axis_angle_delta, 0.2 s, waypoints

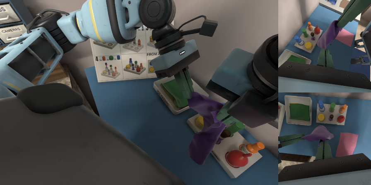R 373 -27 272, 18 -3 -98, -16 -99 0, 2. L 425 54 228, -16 -65 -75, -97 25 -1, 2. Base. Head 36 52. Camera 189 44 483, 50 36 -79, 59 -81 0

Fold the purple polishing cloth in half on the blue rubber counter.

right position: 0.3 0.4 -0.2; rotation: 0.02 0.09 1.00 7.8; gripper: 0.0
left position: 0.4 0.8 0.4; rotation: 0.91 -0.23 -0.36 4.1; gripper: 0.0
head: -0.1 0.0
